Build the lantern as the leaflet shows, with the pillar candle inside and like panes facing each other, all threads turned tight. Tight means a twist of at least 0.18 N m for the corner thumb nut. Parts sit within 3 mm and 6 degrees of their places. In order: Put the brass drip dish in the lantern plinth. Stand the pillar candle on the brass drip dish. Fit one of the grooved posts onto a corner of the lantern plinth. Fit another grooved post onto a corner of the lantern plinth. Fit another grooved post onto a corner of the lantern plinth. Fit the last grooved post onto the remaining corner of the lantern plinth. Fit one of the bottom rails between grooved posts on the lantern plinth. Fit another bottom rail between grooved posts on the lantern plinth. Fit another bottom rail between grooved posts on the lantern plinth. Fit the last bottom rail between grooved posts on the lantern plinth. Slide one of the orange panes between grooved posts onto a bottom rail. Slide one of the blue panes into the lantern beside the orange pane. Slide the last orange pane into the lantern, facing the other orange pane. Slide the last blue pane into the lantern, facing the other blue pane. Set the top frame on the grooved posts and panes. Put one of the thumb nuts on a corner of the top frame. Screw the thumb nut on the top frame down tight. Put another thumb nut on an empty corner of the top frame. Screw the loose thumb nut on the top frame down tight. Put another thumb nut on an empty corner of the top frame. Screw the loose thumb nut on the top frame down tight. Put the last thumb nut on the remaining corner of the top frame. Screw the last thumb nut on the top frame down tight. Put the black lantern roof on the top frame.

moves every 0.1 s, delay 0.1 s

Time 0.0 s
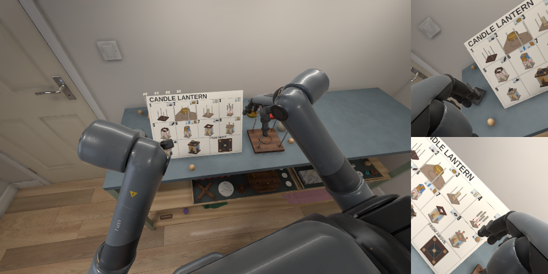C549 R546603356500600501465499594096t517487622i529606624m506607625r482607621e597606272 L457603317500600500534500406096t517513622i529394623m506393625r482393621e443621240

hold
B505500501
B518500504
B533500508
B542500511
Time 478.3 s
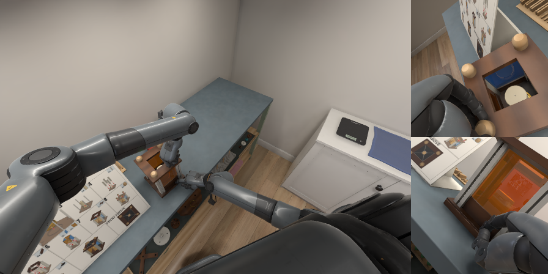C549 R479699340468594513413466535000t535577594i530611620m506540565r487537560e572620273 L465651350516595526547470583017t518470623i525435625m506438624r486457557e427572288

Ri500487504
Ri500487504
Ri500487504
Ri500487504 L499502503t499495499i500504499m500502499
Ri500487504 L499502504501500500500t500499500i500501500m500501500
Ri500487504 L499503504501498500500t500501500i500499500m500499500
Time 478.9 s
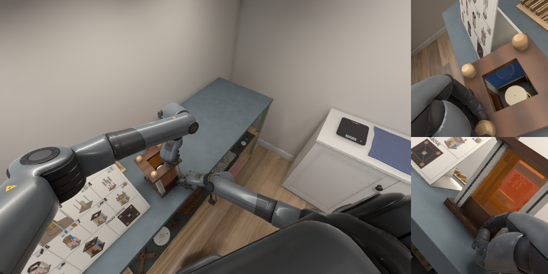C549 R480699340468594513413466535000t535577594i530610620m506540565r487537560e572620273 L465651350516595526547470583017t518470623i525435625m506438624r486457557e428572288

Ri500487504 L499503504501496500500t500502500i500499500m500498500
Ri500487504 L499502504500487500500t500503500i500498500m500497500
Ri500487504 L499501503500472500500t500503500i500498500m500497500
Ri500487504 L501501502500462500500t500504500i500496500m500493500r500501503
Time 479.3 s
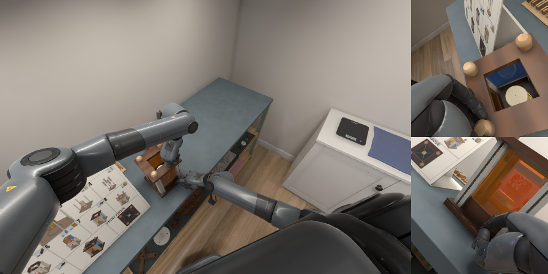C549 R480699340468594513413466535000t535577594i530610620m506540565r487537560e572620273 L465652351511595529534469589023t518473623i525433625m506435625r486457557e428573288

Ri500487504 L501501501500459500500i500496500m500493500r500501505
Ri500487504 L501500500500459500500i500498500r500501505e496503499
Ri500487504 L501500500499459500500m500499500r500501505
Ri500487504 L501501501500459500500r500501505
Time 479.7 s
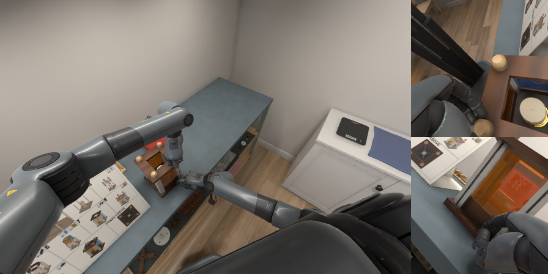C549 R480699340468594513413466535000t535577594i530610620m506540565r487537560e572620273 L465651351492595530476469592031t517476623i526429625m506428625r487458561e427575286

Ri500487504 L501501502500459500500t499501501m500502500r500501504
Ri500487504 L501500502500459499500r500501503e486504494
Ri500486504 L501501502500458499500
Ri500486504 L501501502500458499500
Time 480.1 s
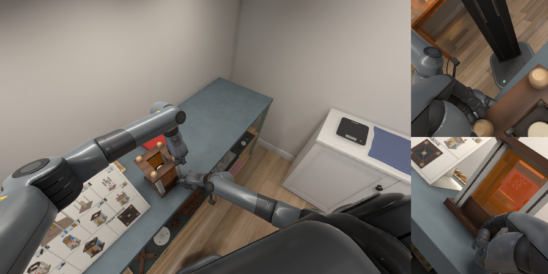C549 R480699340468594513413466535000t535577594i530610620m506540565r487537560e572620273 L466651350477595522431469565031t517477624i526430625m506429625r487459566e423577284

Ri500486504 L501501502499459499500
Ri500487504 L500501503499459497500
Ri500487504 L499502503500459494500e479507486
Ri500487504 L498501503501460492500
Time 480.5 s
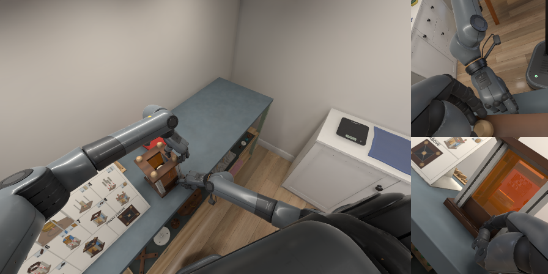C549 R480699340468594513413465535000t535577594i530610620m506540565r487537560e572620273 L466652350471596503405471511031t517477624i526430625m506430625r487460567e416580280

Ri500487504 L498501502502460490500
Ri500486504 L498502502504460490500
Ri500486504 L498503501505460491500
Ri500486504 L498502501507460491500
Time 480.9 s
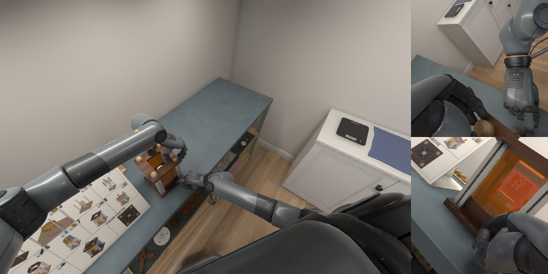C549 R480699340468594513413466535000t535577594i530610620m506540565r487537560e572620273 L466652350486599493413484453031t517477624i526430625m506430625r487460567e406585270

Ri500487504 L499502501508460492500
Ri500487504 L499502500507467494500
R503509500i500487504 L500502500504483498500
Ri500487504
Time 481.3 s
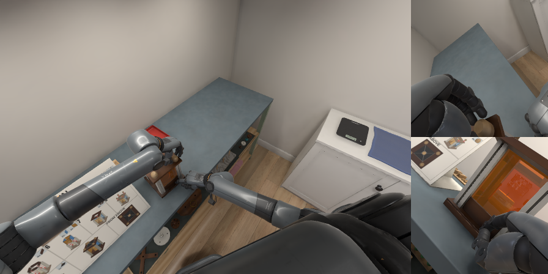C549 R480699340468594513413466535000t535577594i530610620m506540565r487537560e572620273 L466653350501600500454500411031t517477624i526430625m506430625r487460567e403598257

Ri500487504
Ri500486504
Ri500486504
R503508500i500486505 Lt500496500i500503500m500502500
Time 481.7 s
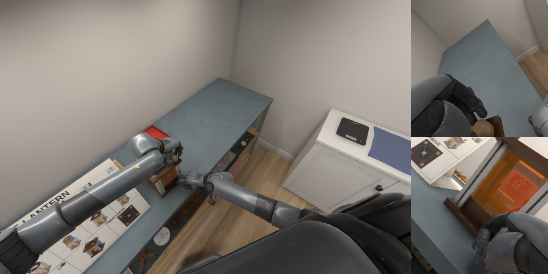C549 R479699340468594513413465535000t535577594i530610620m506540565r487537560e572620273 L466653350500600500455500411031t517477624i526430625m506430625r487460567e403598256

Ri500486504 Lt500493500i499506500m500508500
Ri500487504 Lm500511500
Ri500487504 L500501501t500494500i499506500m500505500
Ri500487504 Lt500498499i500502499
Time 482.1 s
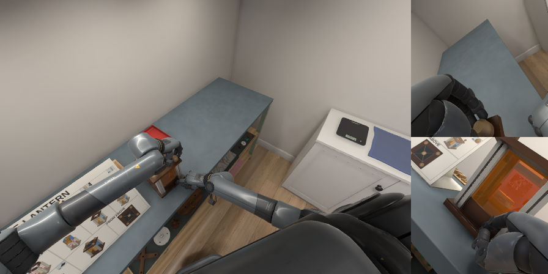C549 R480699340468594513413465535000t535577594i529610621m506540565r487537560e572620273 L466653350500600500455500411021t517472624i525434625m506436625r487460567e403598256

Ri500487504 Lt502484495i499508497m500505497r500500499
Ri500487504 L500501500500501500500t504471489i499515495m500513494r500500497
Ri500487504 L500500501500508500500t504471489i499515495m500513494
Ri500487504 L500500501499515500500t504472489i499516495m500513494r500500497
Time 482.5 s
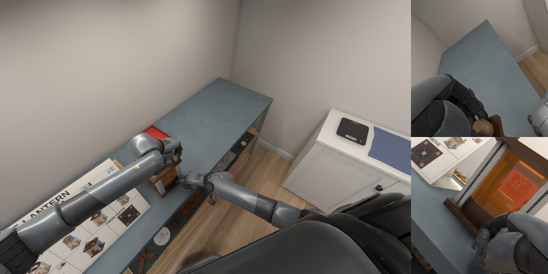C549 R480699340468594513413466535000t535577594i530610621m506540565r487537560e572620273 L466653350500600500451500413016t517469623i525435625m506438624r487460564e402597257

Ri500487504 L500500501499518499500m500513494r500500497
Ri500487503 L500500501500519499500t502470487i499517494m500514493r500500497
Ri500488503 L501500501500520500500t502467485i498519493m500515492r500500497
Ri500488503 L501500500500519500500t502464482i498521492m500517491r500500497
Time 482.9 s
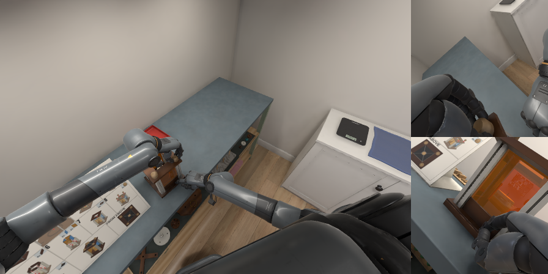C549 R480699340468594513413465535000t535577594i529609621m506540565r487537560e573620273 L466653350500600500431500427015t519468623i525435625m506438624r487460561e400592260

R503508500i500488504 L501500500500515500500t503463482i498522492m500518491
Ri500488504 L501500501499510500500t502464482r500499497
Ri500488504 L501500500499507500500t502465483m500517491
Ri500488503 L501500500499507500500t501466484i498520492m500516492
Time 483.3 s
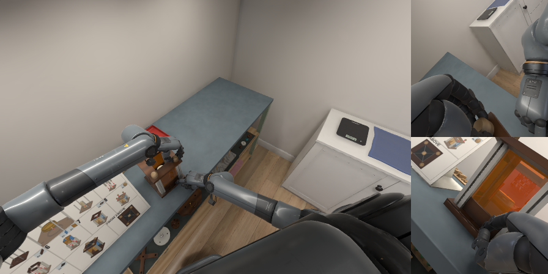C549 R480699340468594513413466535000t535577594i529610621m506540565r487537560e572620273 L466653350500600501418500442015t519468623i525435625m506438624r487459558e400587263

Ri500488503 L500500500499507500500t500468486i498520493m500515493r500499499
Ri500488503 L500500500500507500500t499470486i498519493r500498499
Ri500489504 L500500500500507500500t499471487m500514493
Ri500488504 L501500500499507500500t499471488i499518494
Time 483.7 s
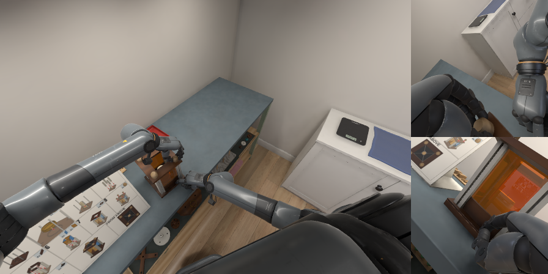C549 R480699339468594513413466535000t535577594i529609621m506540565r487537560e572620272 L466653350500600501413501450015t519468623i525435625m506438624r486457556e401586265

Ri500489504 L501500500499507500500t498472488
Ri500489503 L500500500499507500500m500513494
Ri500489503 L500501500499507500500
Ri500489503 L500501500499507501500t498473489
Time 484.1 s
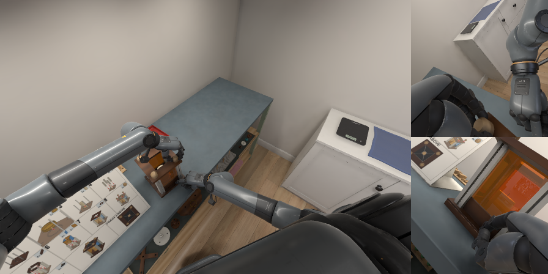C549 R480699339468594513413466535000t535577594i529610621m506540565r487537560e572620272 L466653350501600501408501460015t519468623i525435625m506438624r486457556e402585267

Ri500489503 L500500500499505501500
Ri500489504
Ri500489504
Ri500489504 Lt496473489
Ri500488503 Lt497478491i499514495m500510495
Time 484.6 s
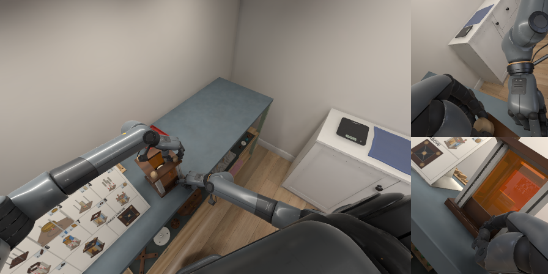C549 R480699339468594513413466535000t535577594i530610621m506540565r487537560e572620272 L466653350500600500407500463015t519468623i525435625m506438624r486457556e403585268

Ri500489503 Lt498491498i500506499m500504499
Ri500489503 Lt500501500i500499500m500499500
Ri500489504 Lt500501500i500499500
Ri500489504 Lt500501500i500498500m500498500
Ri500489504 L500501500t500502500i500498500m500498500
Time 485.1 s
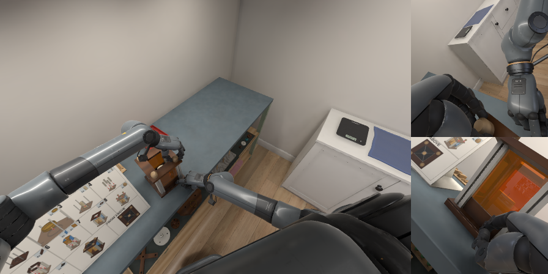C549 R480699340468594513413466535000t535577594i530610621m506540565r487537560e572620273 L466653350500600500407500464019t519470624i525433625m506437625r486457556e403585268

Ri500489503 L500501500500500500500t500505500i500495500m500495500r500501501
Ri500489503 Lt499509499i501494499m500491499r500501505
Ri500489503 Lt498507500i500497500m500491500r500503506
Ri500489503 Lt498504500i500499500m500495500r500502507
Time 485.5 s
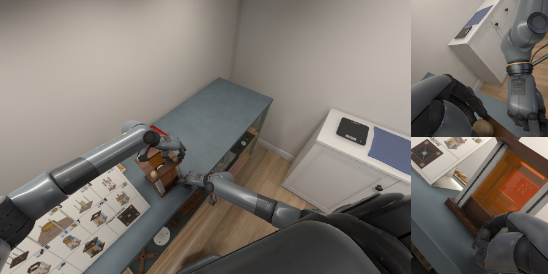C549 R480699340468594513413466535000t535577594i530610621m506540565r487537560e572620273 L466653350500600500407500464034t518478623i526427625m506428624r487458560e403585268

Ri500489503 Lm500499500r500501505
Ri500489503 Lm500501500r500500504
Ri500489504
Ri500489504 Lm500501500r500500502
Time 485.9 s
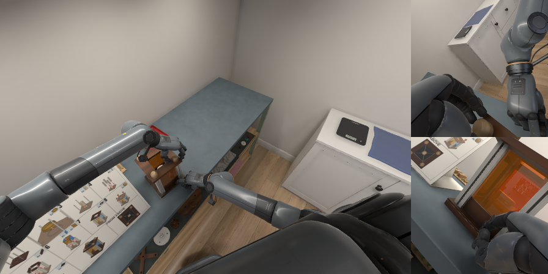C549 R480699340468594513413466535000t535577594i530610621m506540565r487537560e572620273 L466653350500600500407500464035t517479624i526428625m506428625r487460566e403585268

Ri500489504
Ri500488504
Ri500488503
R503507500i500488503 L499500501t500502500i500498500m500498500
R508499496i500489503 L499490501i500497500m500497500
R514489491i500489504 L499478501
R520477488499500497500i500491503 L495464500500498500500e486483499
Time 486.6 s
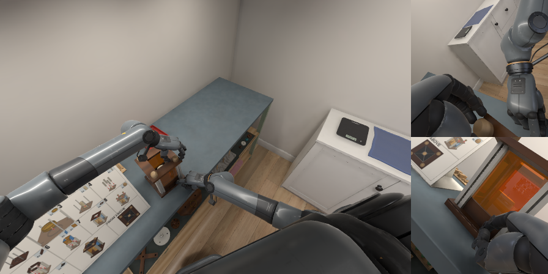C549 R482698338470595512412467535000t535577594i529603622m506540565r487537560e576620268 L466650350500600500407500464038t517480624i526426625m506426625r487460567e402583267

R526465489i501504499 L488454497500495500500t500501500
R533457495499495497500i501508497 L473453493500490500500
R538453501498489495500i501509497 L457459490500485500500
R541451505497485495500i501506498e546461526 L447469490499483500500
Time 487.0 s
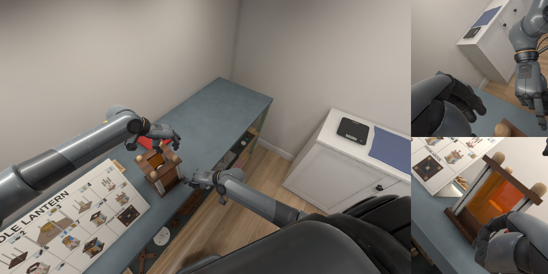C549 R494681335473596510409471531000t535577594i529605622m506540565r487537560e591612266 L457630348500600501412500453040t517481624i526425625m506425625r487460567e389574260

R541450506497484495500 L442477491499484500500
R541449505498484495500 L440483490499485500500
R541448504498483494500 L439488488499485500500e480482465
R541448503498483494500i500501500 L438491487500484500500e483482464
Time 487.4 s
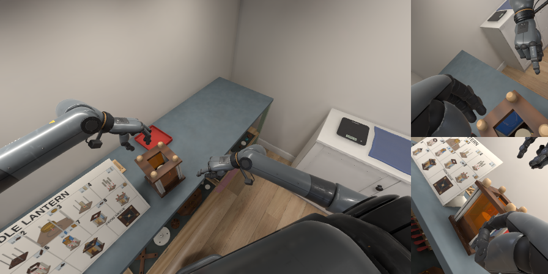C549 R513660336480598502403480510000t535577594i529609621m506540565r487537560e608593274 L432620343500600500426500433040t517481624i526425625m506425625r487460567e379567244

R541448504498484495500 L437494487500485500500e487485466
R541449504499484495500 L437499487499486500500e491488471
R541449505499483494500 L437502487499486500500e493487473
R541449504499483494500 L438504486500485500500
